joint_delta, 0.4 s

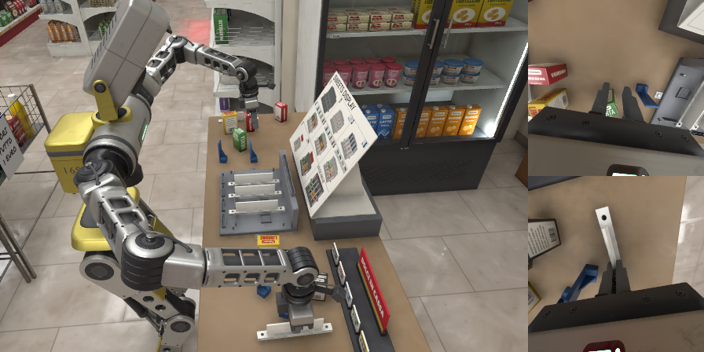R joints 102 63 -119 75 -80 74 7, 476 -459 34, 0 0 -100, 4 -100 0, 3. L joints 122 67 -124 107 -84 76 37, 441 339 115, 14 -1 -99, 2 -100 1, 24. Torso joints 404. Base. Camera 368 -940 844, 6 79 -61, 100 -9 -1

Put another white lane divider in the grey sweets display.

R588511522517502604508497 L500618528393490597296500 B500500500
